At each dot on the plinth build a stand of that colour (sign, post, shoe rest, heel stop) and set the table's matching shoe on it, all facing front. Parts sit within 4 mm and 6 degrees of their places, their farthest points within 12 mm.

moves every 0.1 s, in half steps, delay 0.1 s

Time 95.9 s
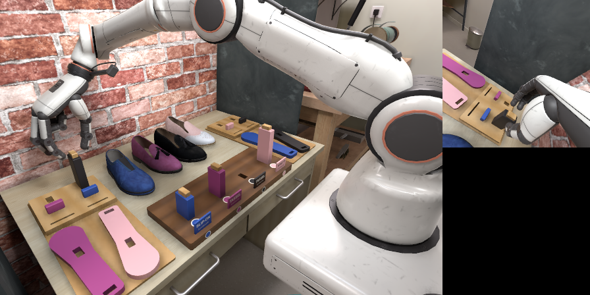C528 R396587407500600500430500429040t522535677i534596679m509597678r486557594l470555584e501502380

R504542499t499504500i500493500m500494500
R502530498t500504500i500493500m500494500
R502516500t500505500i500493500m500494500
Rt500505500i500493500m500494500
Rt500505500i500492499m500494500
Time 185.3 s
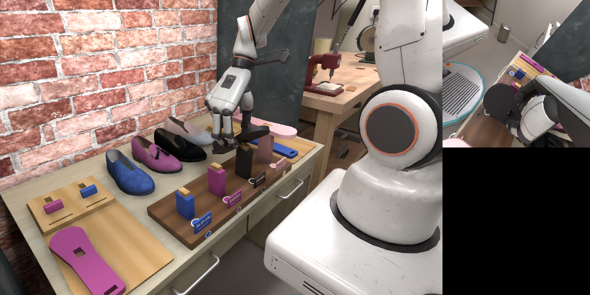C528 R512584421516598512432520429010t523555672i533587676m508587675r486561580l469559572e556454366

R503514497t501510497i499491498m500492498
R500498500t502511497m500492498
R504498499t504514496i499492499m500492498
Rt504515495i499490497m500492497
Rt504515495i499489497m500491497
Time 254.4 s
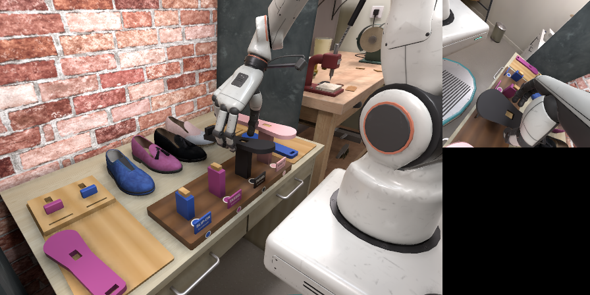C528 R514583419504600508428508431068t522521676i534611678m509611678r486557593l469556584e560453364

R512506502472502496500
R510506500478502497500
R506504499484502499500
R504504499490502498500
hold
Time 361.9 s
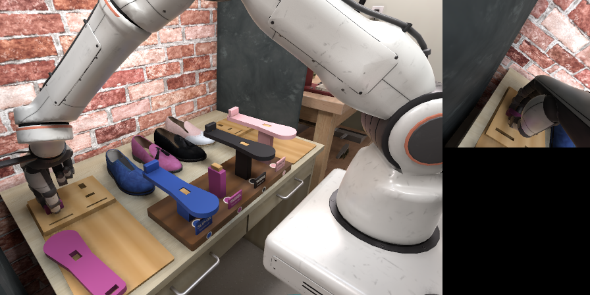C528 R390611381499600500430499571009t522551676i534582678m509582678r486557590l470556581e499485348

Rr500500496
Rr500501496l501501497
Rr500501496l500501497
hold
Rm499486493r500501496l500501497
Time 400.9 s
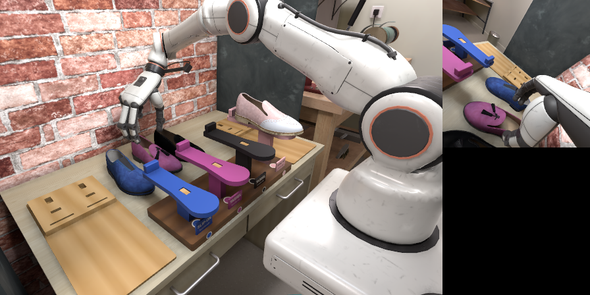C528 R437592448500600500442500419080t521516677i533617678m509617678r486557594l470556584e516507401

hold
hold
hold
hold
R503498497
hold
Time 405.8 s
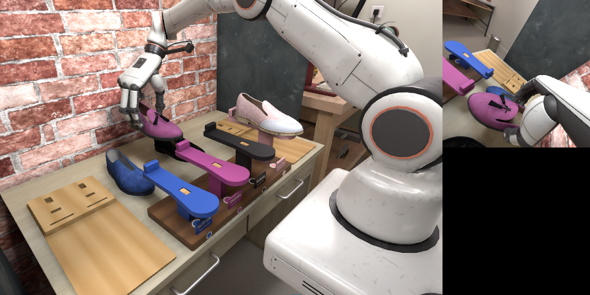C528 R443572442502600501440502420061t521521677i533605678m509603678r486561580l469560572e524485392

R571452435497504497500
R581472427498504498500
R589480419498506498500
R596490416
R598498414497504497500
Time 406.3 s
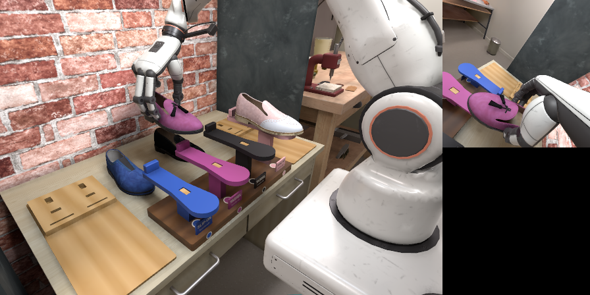C528 R464563424502600501437502423061t521521677i533605678m509603678r485561579l469560572e541461374

R596508414498504500500
R596516414498504500500
R586530424498504500500
R571546437
R548554457496502499500
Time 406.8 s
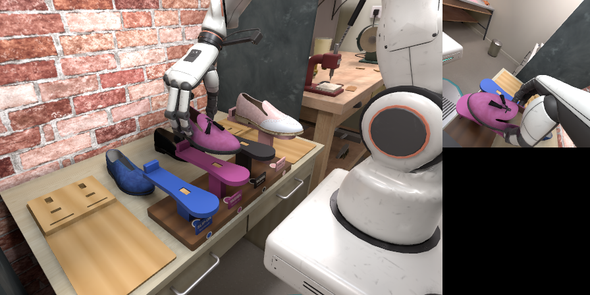C528 R488568402500600501434501425061t521521677i533605678m509603678r485561579l469560572e557451357

R528550475
R512530490
R505510497500500498500
R502500498
hold
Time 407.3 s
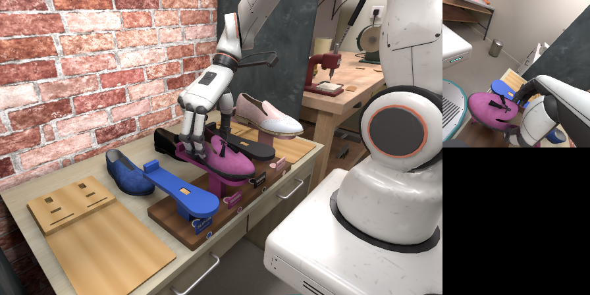C528 R493577397501600500433501426061t521521677i533605678m509603678r485561579l469560572e557451357

hold
R500500500498500500500
R500504502
R499508504498500498500
R499508504
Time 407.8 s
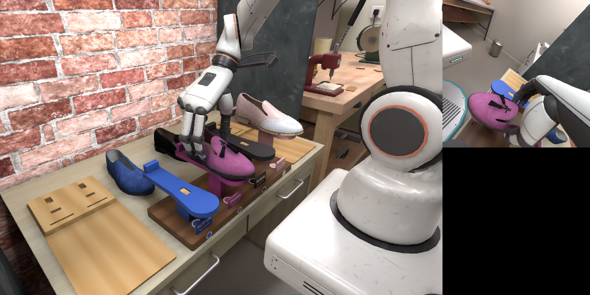C528 R492578397502600499433500426061t521521677i533605678m509603678r485561579l469560572e556452359

R500508502
R500506500
R500506500
R502508500502500502500
R502508498t501528495
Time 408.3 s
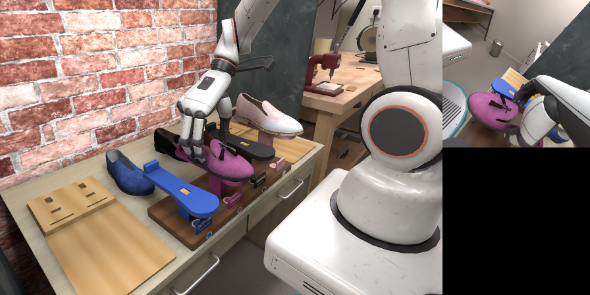C528 R492581398502600499433501426061t521521677i533605678m509603678r485561579l469560572e555452360

R502498498500500500500
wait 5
Rt501522497i499489498m500489497
Rt500508499i500496499m500496499
Rt500499500i500501500m500501500
Rt500499500i500501500
Rt500499500i500502500m500502500
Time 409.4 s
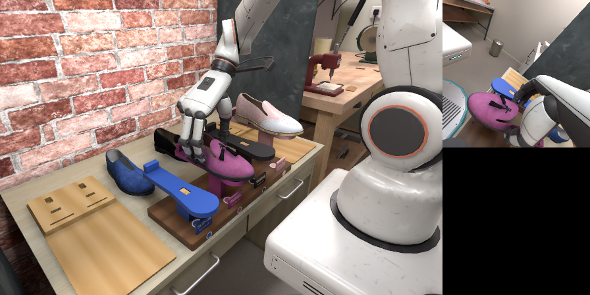C528 R492580398502600499433501426066t520519677i534607678m509605678r485561579l469560572e555452360

Rt500498500i500502500m500502500
Rt500496500i500506500m500506500r500499501l500499501
Rt501493500i500509500m500511500r500498506l501497504
Rt501497500r500498505l502496506
Rt501500500r500498509l501499506
Rt500502500l500499504
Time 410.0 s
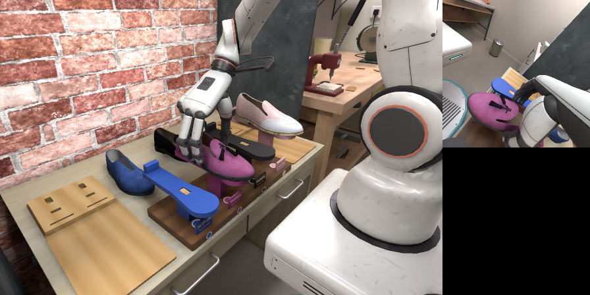C528 R492581398502600499433501426081t521514677i534616678m509616678r486558586l469556578e555452360

Rt500502500r500499507l500500502
Rr500500503l501500502
Rr500500503l501500502
Rl501500502
Ri500501500l500500503
R502482500
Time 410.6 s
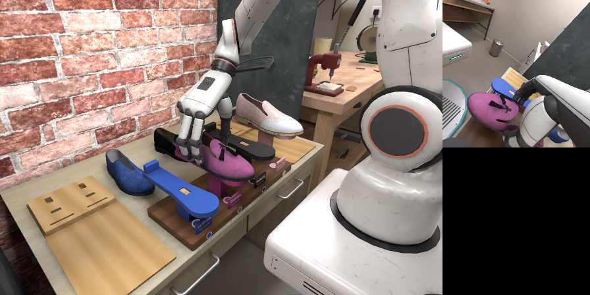C528 R492581398502600499433501426079t521516677i534616678m509617678r486557593l469556582e555452360

R502464500l501500502
R497462503
R490472510502500500500
R472486527
R453496547502502498500
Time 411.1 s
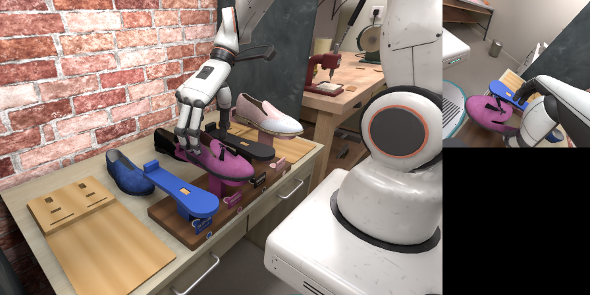C528 R490573400502600500433501426080t521516677i534617678m509617678r486557594l470556584e555452359

R431508563
R416516568502502498500
R404524559502502500500
R399528544503502503500
R394532529503502505500
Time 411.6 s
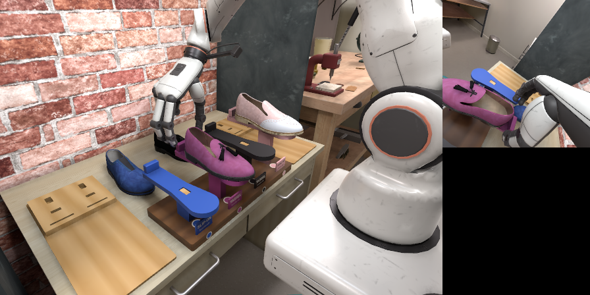C528 R469577416504600500432503427080t521516677i534617678m509617678r486557594l470556584e539463375

R390536519501504506500
R387538511
R388538509
R394536506
R405532504501502506500
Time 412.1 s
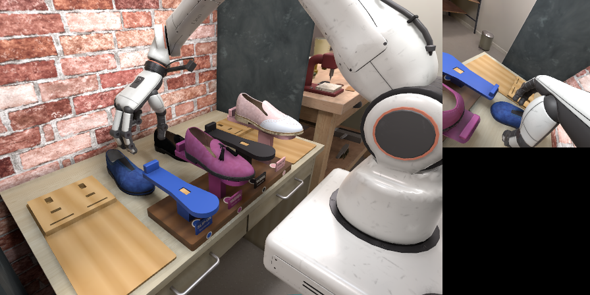C528 R438587421503600500431502428080t521516677i534617678m509617678r486557594l470556584e521480384

R428524503
R451516502
R473506500
hold
hold
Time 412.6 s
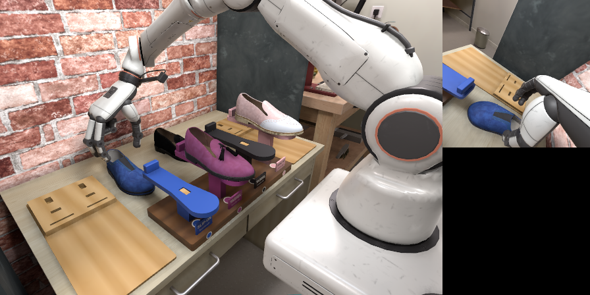C528 R423592421502600500430501429080t521516677i534617678m509617678r486557594l470556584e514489386

R504498501502500502500
R502502500
R502514498
R502528498
R502540498
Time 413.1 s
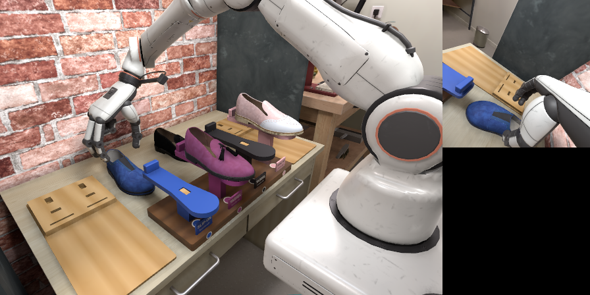C528 R423595421501600500430501429080t521516677i534617678m509617678r486557594l470556584e513490386

R502546500
R502546500
R502544500
R502536500
R502528498
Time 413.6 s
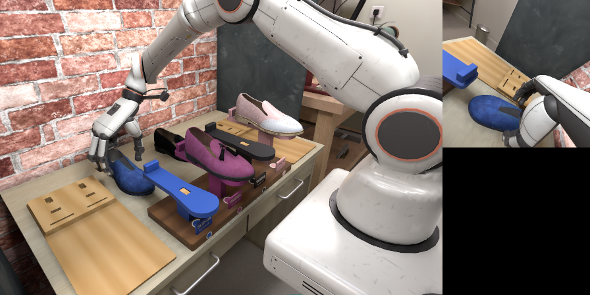C528 R423607421501600500430501429080t521516677i534617678m509617678r486557594l470556584e511496389

R502514500
hold
hold
R502496498
Rt500503500i500498500m500497500
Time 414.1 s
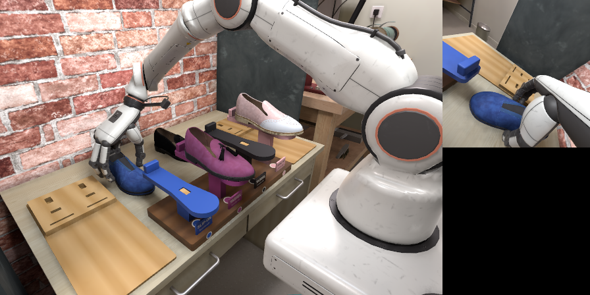C528 R423610422501600500430501429080t521516677i534617678m509617678r486557594l470556584e511497389

Rt500505500i500495500m500495500
Rt500505500i500495500m500495500
Rt500505500i500495500m500494500
Rt500504500i500495500m500494500
Rt500504500i500495500m500494500
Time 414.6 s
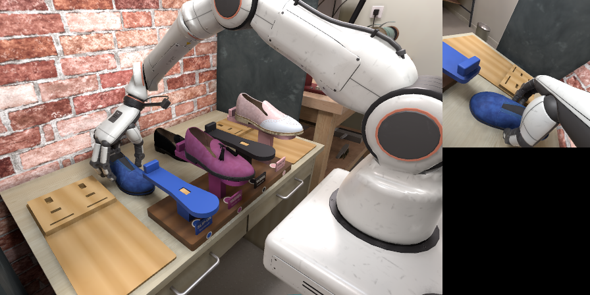C528 R423610421501600500430501429067t521522677i534611678m509610678r486557594l470556584e511497389

Rt500504500i500501500m500494500
Rt500499500i500501500m500494500
Rt500507499i500496499m500496498r500500499l500500499
Rt501518497i499490499m500492497r500500496l500500496
Rt502529495i499486498m500489496l501500496
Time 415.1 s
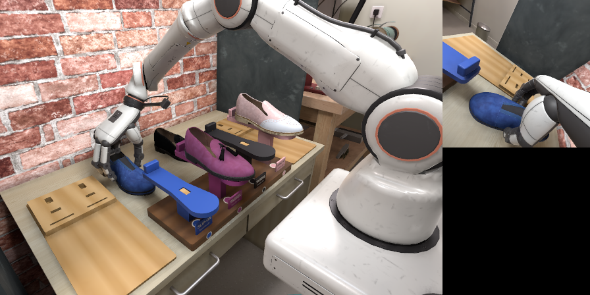C528 R423610421501600501430501428062t521523676i534608678m509604678r486557593l470556584e511497389

Rt502526496i499488499r500500496l501501496
Rt502526495i499486498m500486496r500500496l501501496
Rr500501496
Rr500501496l500501497
Rr500501496l500501497
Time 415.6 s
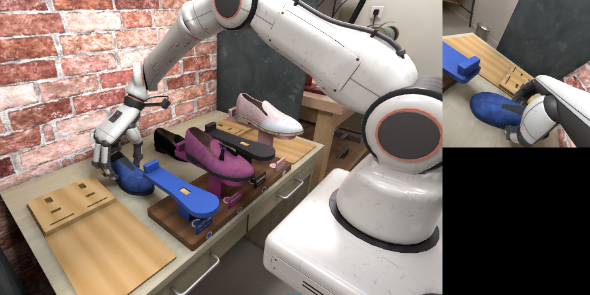C528 R423610421501600500430501429055t522528676i534606678m509603678r486558586l470557577e511497389

hold
Rr500501496l500501497
R502496500
hold
Rr499502498l500501499
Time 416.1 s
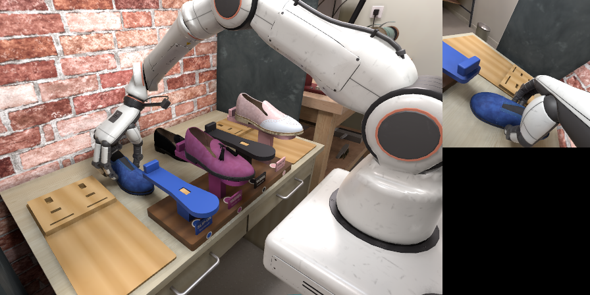C528 R423610421501600500430501429055t522528676i534606678m509603678r486559581l469559573e511497389

hold
hold
R500474500
R500444500
R500410500
R500390500
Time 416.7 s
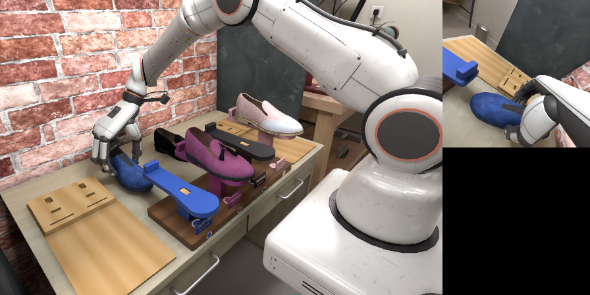C528 R423602422500600501430501429055t522528676i534606678m509603678r486560580l469560572e513492387

R500382500498498498500
R505390495499498496500
R523414480499498496500
R543432462499498496500
R565452442499498496500
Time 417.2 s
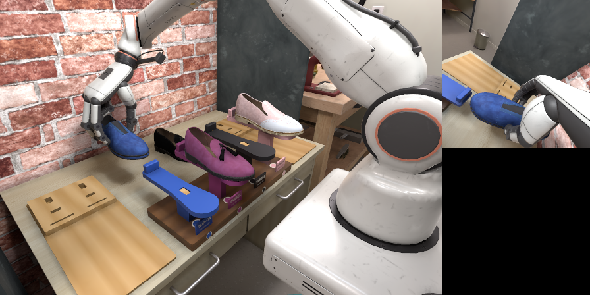C528 R426576419502600501431502428055t522528676i534606678m509603678r486560580l469560572e520479380

R583462428498498498500
R593472418
R598480414498498500500
R598490414
R598496414498498500500
